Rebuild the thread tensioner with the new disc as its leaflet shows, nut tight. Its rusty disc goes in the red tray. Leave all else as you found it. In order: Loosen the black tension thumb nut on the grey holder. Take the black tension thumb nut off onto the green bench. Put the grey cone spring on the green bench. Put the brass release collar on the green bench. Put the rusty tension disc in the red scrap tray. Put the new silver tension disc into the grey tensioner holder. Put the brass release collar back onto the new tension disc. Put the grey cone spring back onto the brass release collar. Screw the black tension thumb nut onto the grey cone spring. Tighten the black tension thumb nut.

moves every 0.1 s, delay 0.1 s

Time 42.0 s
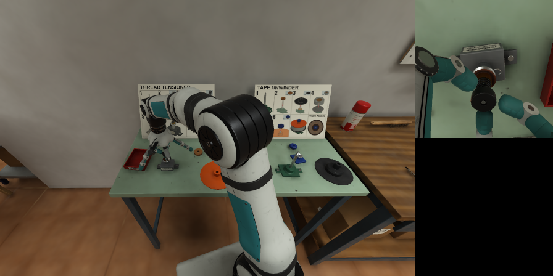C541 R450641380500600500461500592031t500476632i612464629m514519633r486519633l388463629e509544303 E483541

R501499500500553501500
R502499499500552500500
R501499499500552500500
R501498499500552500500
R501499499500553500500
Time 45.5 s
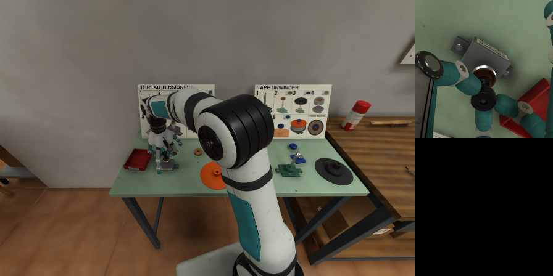C541 R450641380500600500404500529020t500482632i590471645m510515632r489515632l411471645e509544303 E483541

R501499498500447499500
R501499499500447500500
R501499499500448500500
R502499499500448500500m500496498
R501499499500447500500
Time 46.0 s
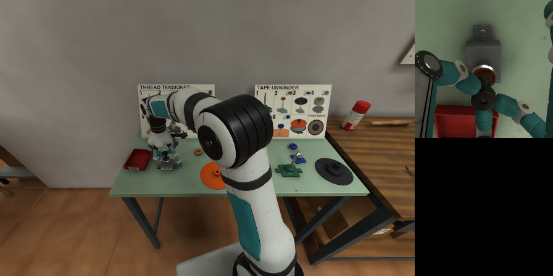C541 R450641380500600500423500436020t500481632i590471645m510514632r490514632l411471645e509545303 E483541

R501499499500447500500
R502499499501448500500
R502499499500448501500
R501499499500451500500
R501499500500470500500
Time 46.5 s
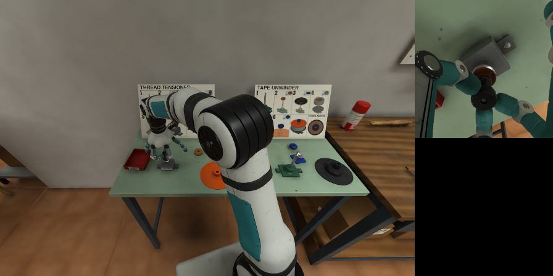C541 R450641380500600500511500401020t500481632i590471645m511514632r490514632l411471645e509544303 E483541

R501499500500489500500
hold
hold
R501499499500501501500m498498498r501499499
R501499499500502501500t500501500m499499500r500499500
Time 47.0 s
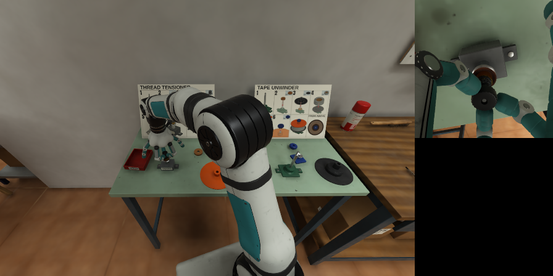C541 R450641380500600500538500407020t500481632i590471645m511514633r490515632l411471645e509545303 E483541

R502499500500502500500t500499500m501500500r499500500
R501499499500506500500m501500500r499501500
R501498499500524500500t500499500m501501500
R501497499500542500500t500499500r499501500
R501496500500550500500t500497500i502500499m502503500r498503500l498500499
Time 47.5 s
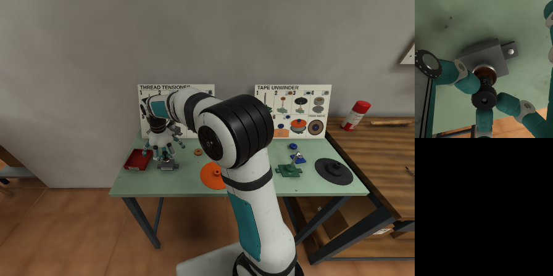C541 R450641380500600500521500402023t500480633i590471645m513515633r489516632l411471645e509544303 E483541

R501496499500552500500t500496500
R501497499500553500500t500498500i506498497l493498497
R501499499500553500500i513496492m500502500r499501500l488496493
R501499500500553500500i514495491r499501500l487495492
R502499500500553500500i513496491l487496491
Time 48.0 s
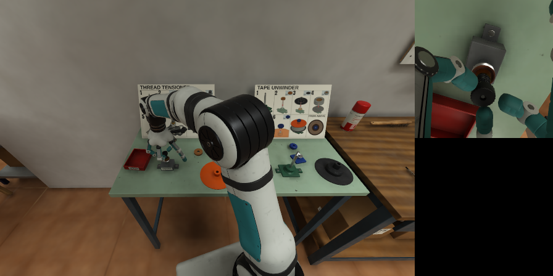C541 R450640380500600500431500428030t500476633i596469642m514518633r487518632l404469642e509544303 E483541

R502499500500552500500i510497492l490497493
R501499499500552500500i507498494l492497493
R501499499500553500500
R501499499500553500500l497499497
R501499500500552501500
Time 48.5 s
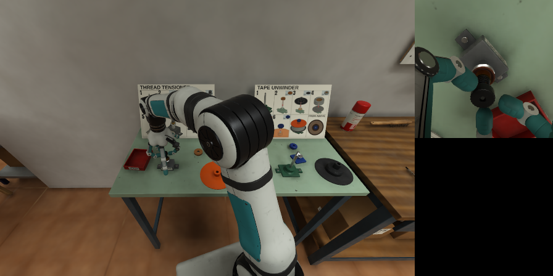C541 R450640380500600500402500518031t500477633i611464631m514519633r487519632l389464631e509544303 E483541

R501499500500552501500i501499499
R502499499500552500500
R501499499500553500500
R501499499500553500500
R501499499500552500500
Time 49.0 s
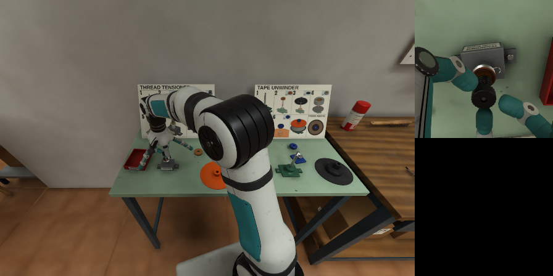C541 R450640380500600500461500592031t500477633i613463629m514519633r487519632l387463629e509544303 E483541

R501499500500552500500
R501499500500552500500
R502499499500553500500
R502498499501553500500
R501498499501552501500
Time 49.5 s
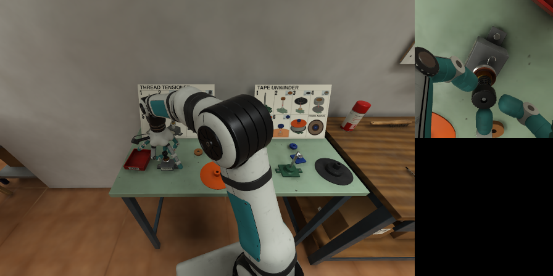C541 R450640380500600500556500583031t500477633i613463629m514519633r487519632l387463629e509544303 E483541

R501499499500552501500
R501499500500553500500
R501499500500553500500
R501499499500552500500
R502499499500548500500t500502500m499498499r500499500
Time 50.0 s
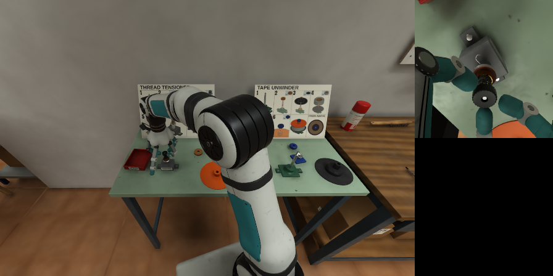C541 R450640380500600500600500498031t500477633i613463629m514519633r487519632l387463629e509544303 E483541

R501499499500530500500t500505500m497495499r502496500
Rt500505500
R501499499500499500500t500505500m497496500r503496500
Rt500500499m500501500r503496500
R501499499500498500500t500502498i499501501m499498498r501499499l501500501
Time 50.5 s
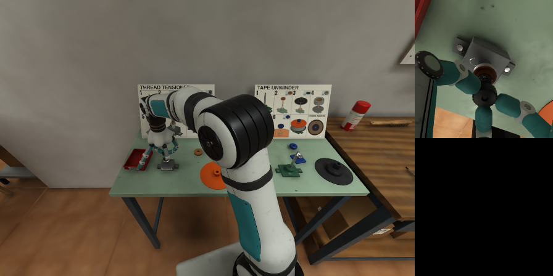C541 R450640380500600500589500455023t500481633i613463629m512516633r489516633l387463629e509544303 E483541

R501499500500494500500t500503497i495502504m498497497r501499498l505502505
R501499500501476500500t500503498i494502505m498497498r500500498l506502505
R501499499501458501500i494502505r501499499l506502505
R501499499500450501500t500503499i494502505l506502505
R501499500500449500500i494502505m498496498r502498499l506502505
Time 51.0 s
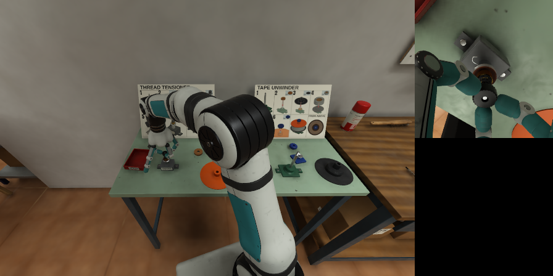C541 R450640380500600501599500488022t500482632i607465634m511516632r489515632l393465634e509544303 E483541

R501499500500448500500t500503498i494502504l506502504
R501498499500448500500t500503498i494502504m498495498l506502504
R501499499500448500500i494502504r503498498l506502504
R501499499500448500500i493502504l507502504
R501499499500449500500
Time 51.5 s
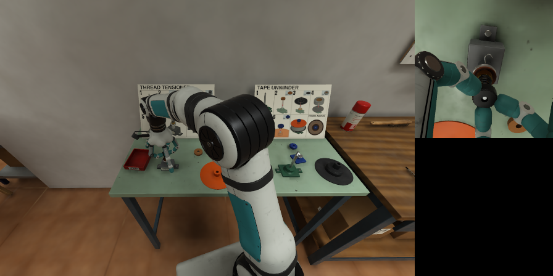C541 R450640380500600500566500575021t500482632i598468640m511516633r488515632l401468640e509544303 E483541

R501499499500449500500i495502503l504501502
R501499499500448500500i496502502l504501502
R500499499500448500500
R500498499500448500500
R501498499500448500500i498500500l502501501
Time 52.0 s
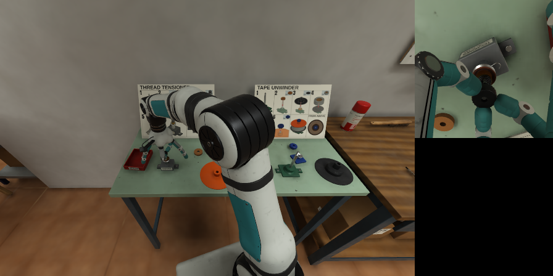C541 R450640380500600500475500597021t500482632i591471645m511516633r488515632l409470644e509544303 E483541

R501499499500448500500
R501499499500448500500
R500498499500449500500
R500496499500449500500
R501495499501453500500
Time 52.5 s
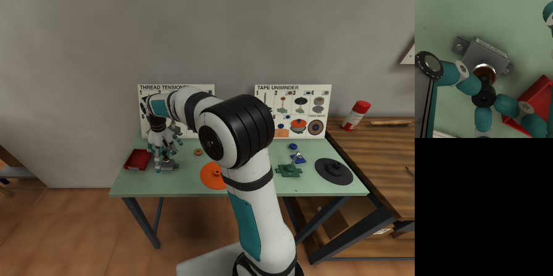C541 R450640380500600500406500533021t500482632i588471645m511515633r489515632l410471645e509544303 E483541

R501496499501472500500
R501498499500490500500
hold
Rt500503499i503499499m499497498r501500500l499500499
R501497499t500502499i505499498l496499498
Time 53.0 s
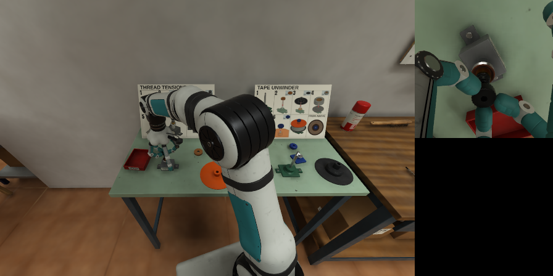C541 R450639380500600500401500489021t500481632i588471645m511515633r489515632l410471645e509544303 E483541

R501488499i507498497m499498498l494498497
R499484496500499500500i507498496r501500500l492497496
R489494483500493500500i507498496l493498496
R479510469500487500500i505498497l495498497
R473521463500485500500i504499498l497499498
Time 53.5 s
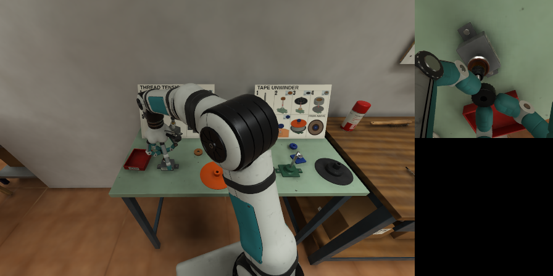C541 R448635377500600500401500485021t500481633i597469641m512515632r489515633l402468641e509543301 E483541

R475528466500486500500
R484537477500490500500
R494541489500495501500
R499536496m499499499l499500499
R501527499
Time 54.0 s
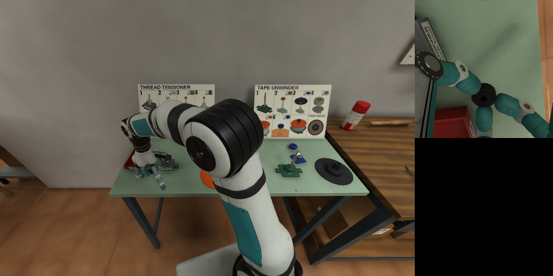C541 R437652363500600500407500464021t500481633i601467639m512515632r489515633l399467639e504545300 E483541

R501517499500500500500i501499499r500499499
R502510499t500501499
R501503500500501500500t500501500i501500500m500499500r500499500
R501500500t500499500i499501501m501500500r500501500l501500501
R501499500500501500500i499501501m501501500l501500501
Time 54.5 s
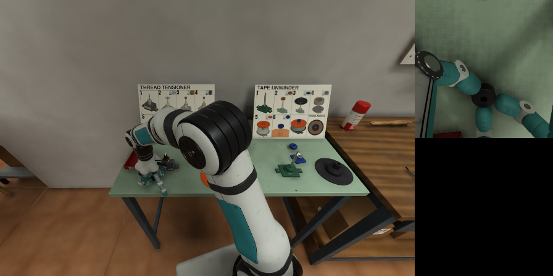C541 R437662363500600500406500465022t500481633i602467638m512515632r489515632l398467638e501547302 E483541

Rt500499500r499501500
Rt500498500m501501500r499501500
Rt500496500m502503500r498503500
Rt500495500i504498497m502504500r497504500l497499497
R501497499i508497494l492497493
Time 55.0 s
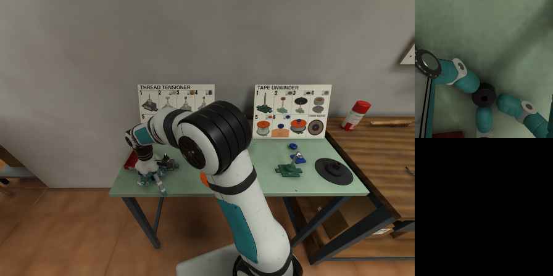C541 R437662363500600500406500465027t500478633i601468639m513517633r488517633l399467639e501547302 E483541

R501491499i509497493l489496491
R501482499500500501500i507498494r499501500l493497494
R502471500m500501500l496499497
R505464504500502500500t500504500i503499497m498498500r501498500l498499498
R513462515500506500500t500502498i502499498m499499499r501499499l499500499
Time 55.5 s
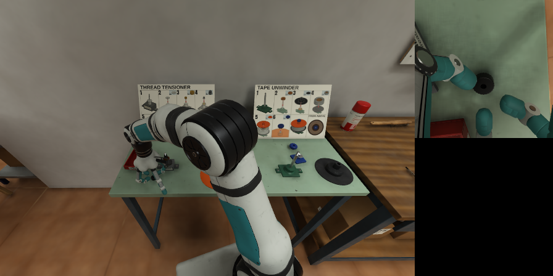C541 R437654363500600500406500465034t500475633i610464632m515520633r485521633l389464630e503545300 E483541

R520464525500510500500t500501499i502499498m499500500r500499500l499500499
R525467530500513500500t500501500m499498500r501498500
R524474529500513500500t500502500i500500499m499499500r501499500l501500501
R520490523500510500500t500499500i501500499m500500501r500500501l499500500
R514505516500506499500t500499500m500499500r500499500
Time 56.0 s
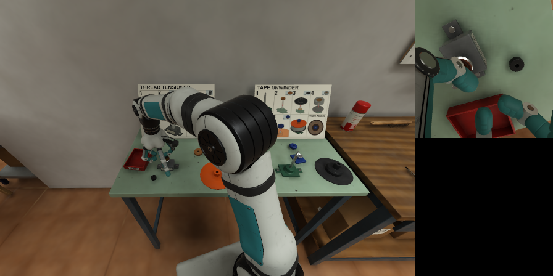C541 R448636377499600500401499485029t500478632i611464631m513518632r487518632l388464629e510543301 E483541

R507514508500503499500t500501499i501500499m499498499r501498499l503501503
R502516502501501500500t500501501i503499497m499499500r501499500l501500500
R501513499t500501499i502499498m499499499r501499499l502500501
R501508498t500500501i504498496m500501501r500500501l498499498
hold
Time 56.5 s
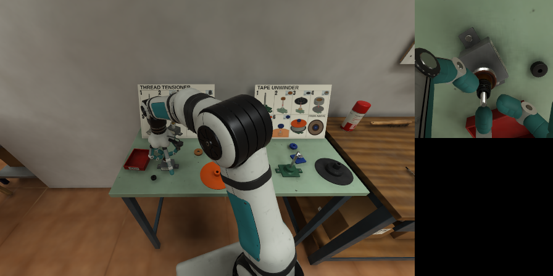C541 R450643380500600500401500489027t500478632i610464632m512517632r487517632l389464630e508545303 E483541

Ri503499497
Ri501500499m500499500r501499500
R501499500t500504500i501500499m498496500r503496500
Rt500505500m497495500r503496500
Rt500505500m497496500r503495500
Rt500505500m496496500r504495500
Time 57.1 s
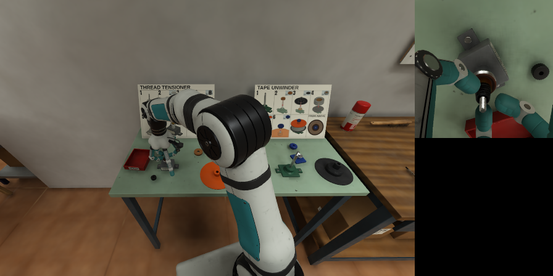C541 R450644380500600500401500489021t500481633i611464631m511515633r489515633l387463629e508545304 E483541

Rt500505500m497496500
Rt500502498i501500499m498498498r502498498l502501502
Rt500502498i499500501m499498498r501498498l506502505
Rt500503498i498501502m498497498r502497498l506502505
Ri498501502l506502505
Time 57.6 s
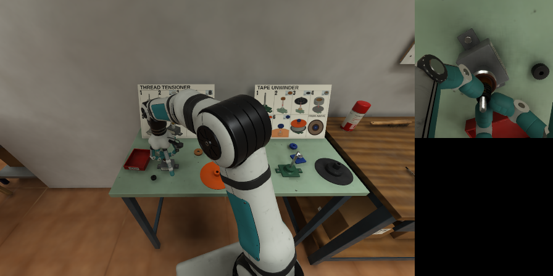C541 R450644380500600500401500489011t500486632i610464632m508511632r492511633l389464631e508545304 E483541

Ri498501502l505501504
Rm499498499l504501504
Ri498500501l504501503
hold
R501493499l499500499
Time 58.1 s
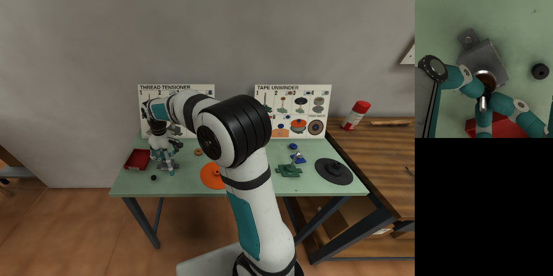C541 R450644380500600500401500489010t500486633i607465635m508510633r492510633l396466637e508545304 E483541

R501484499i497501502l500501500
R502475500i496502503
R502471500
R506486512
R511509529
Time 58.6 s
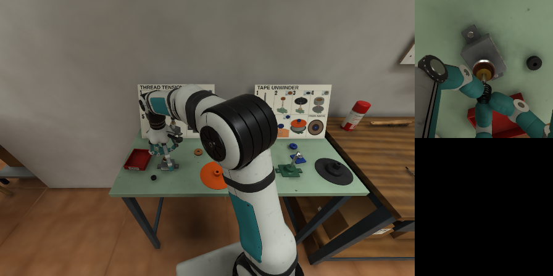C541 R451635380500600501401500489010t500486633i603467637m508510633r492510633l398467638e510544302 E483541

R514525540
R514529541
R512533531500500500500
R508537518
R504535507
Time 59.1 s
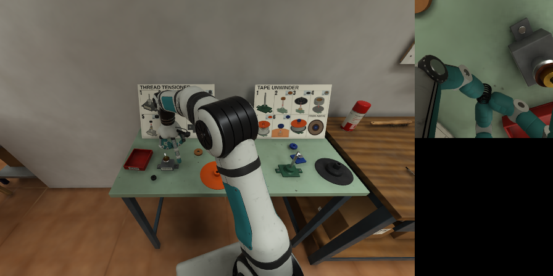C541 R457647398500600499401500489010t500486633i602467638m508510633r492510633l398467638e507551315 E483541

R502528502
R501519500
R501511499t500502499m498499499l501500500
R501505499t500501499m499499499r501499499
R501501499500502500500t500499500m501500500r500501500l499500500
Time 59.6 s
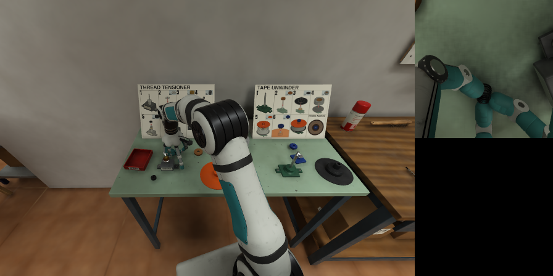C541 R457661400500600500401500489010t500486633i602467638m508511633r492510633l398468638e504555320 E483541

hold
Rt500499500m501501500r499501500
Rt500499500r499501500l501500500
R501499500t500498500m501502500r498502500
Rt500495500i502499499m503505500r496505500l498499498
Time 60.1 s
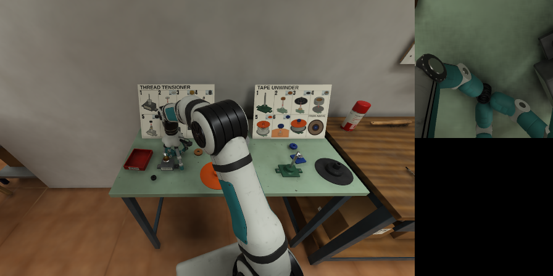C541 R457661400500600500400500491013t500484633i602467638m509511633r492512633l397467638e504556320 E483541

Rt500494500i506498495m504506500r496506500l493498495
Rt500496500i508497494l492497494
Ri507498494l493497494
R501494499i505498496l496498496
R501487499l497499497
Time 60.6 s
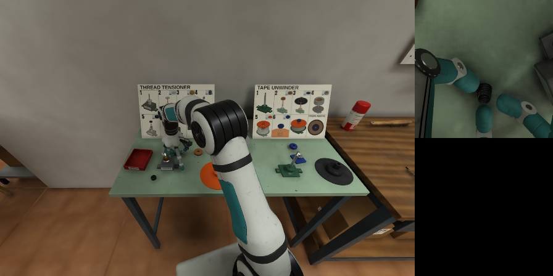C541 R457661400500600500400500491027t500479633i610464632m513517633r488518633l390465632e504556320 E483541

R498479496i502499498
R494474491500501501500r500500499
R489470481t500499499
R485468472500501500500t500499500
R486467466500499500500
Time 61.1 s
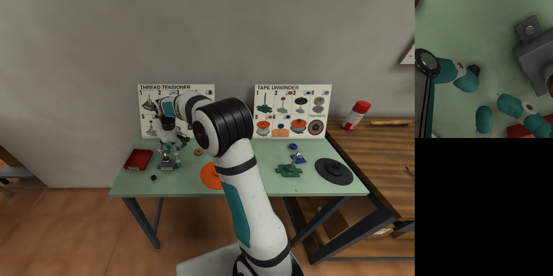C541 R453648394499600500400499492028t500478632i613463629m513518633r487518632l388464629e506550312 E483541

R491469464500498500500
R497482471500498500500
R503501481
R504514491499499500500
R502517497
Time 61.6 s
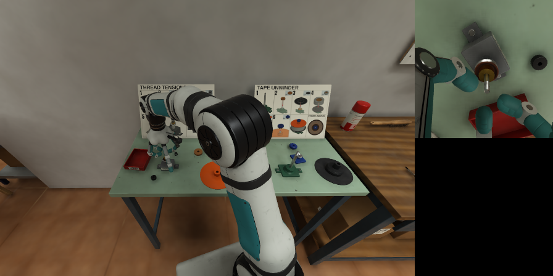C541 R450640381500600501401500490028t500477633i613463629m513518633r487518632l387464629e509545304 E483541

R501514499
R501509499
R502504499
hold
hold
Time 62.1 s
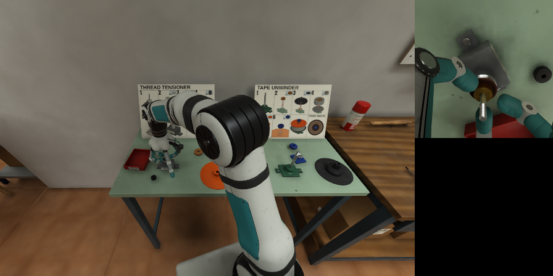C541 R450646380500600500401500489028t500477633i613463629m513518633r487518632l387464629e508545304 E483541

Rt500503499m498498499r501498500
Rt500505499m496495499r503496500
Rt500505500
Rt500504500m497496500r503496500
Rt500504500m497496500r503496500
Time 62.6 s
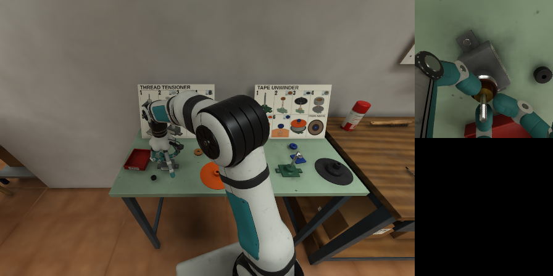C541 R450646380500600500401500489018t500483632i613463629m509513632r490514633l387464629e508545304 E483541

Rt500505500r503496500
Rt500501499i499501501m499499499r501499499l501500501
Rt500501498i495502504m499498498r501499498l505502505
Ri494502505m499499498r500499498l506502505
Rt500502499i494502505m499498499r501498499
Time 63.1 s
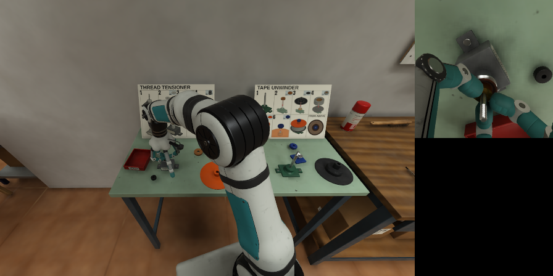C541 R450646380500600500401500489013t500485632i610465632m508511632r492512632l390464632e508545304 E483541

Ri495501504l503501502
Ri495501504l505501503
Ri496501503
R501497499
R501490499
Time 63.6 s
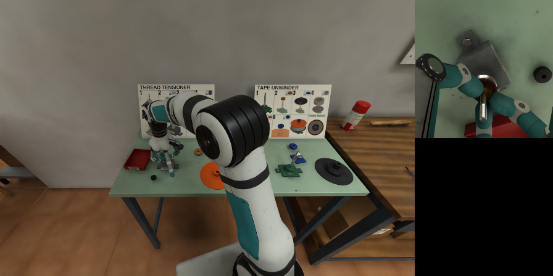C541 R450646380500600500401500489013t500485632i603466637m508511632r492512633l397466637e508545304 E483541

R501481500
R501473500
R502470498
R504470494
R507477487
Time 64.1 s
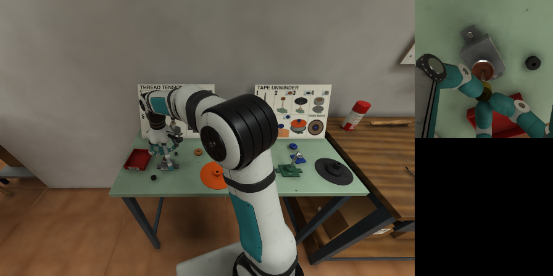C541 R451635379500600500401500489013t500485632i602467638m508511633r492511632l398466637e510544302 E483541

R512500474
R516522466
R517533464
R514536470
R509540482
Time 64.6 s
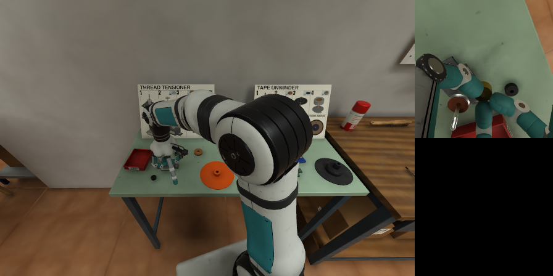C541 R457642365500600500401500489013t500485632i602467638m508511632r492511632l398466637e516539292 E483541

R504540493t500503499i499501501l501501501
R502533498
R501523499
R501514499
R501508499t500502498m499499499r501499499
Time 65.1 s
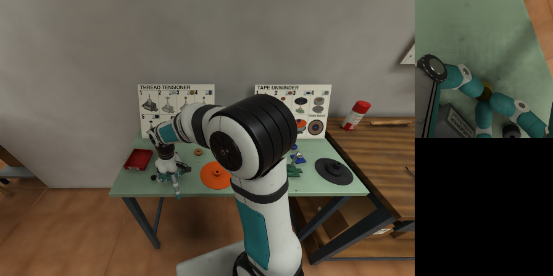C541 R458659361500600500401500489013t500485633i601467639m508511633r492511633l399467638e513541295 E483541

R501503500500501500500t500500499m500499500r501500500
R502500500500502500500t500499500m501500500r500501500
Rm501501500r499501500
R501499499t500498501
Rt500497500i503499497m502503500r498502500l497499498
Rt500494500i507497494m504506500r496505500l493497495
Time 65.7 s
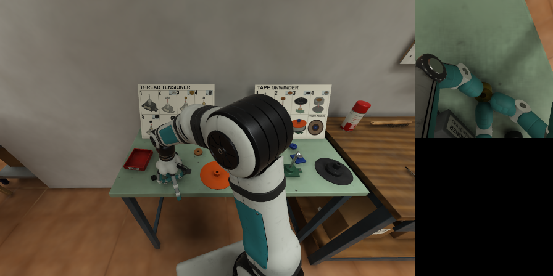C541 R458661362500600500400500491015t500484633i601467639m509512633r491512633l399467638e512541296 E483541

Rt500494500i509497493r496505500l492497494
R501496500t500496500r497504500l492497494
R501489500i505498496
R501479499i503499497l497499497
R501468499
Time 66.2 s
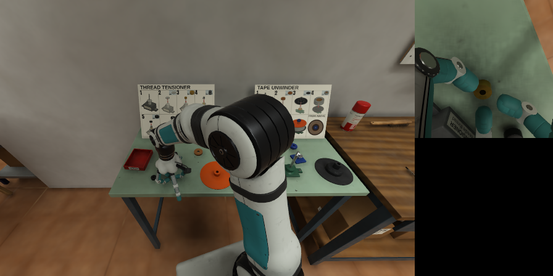C541 R458659362500600500400500491028t500478633i611464631m513517633r487518632l389464631e513541295 E483541

R499461505l499500499
R494459516500499500500
R489465528t500497500m502503500r498503500
R484475537t500495500m503505500r497504500
R484489537500499500500m503504500
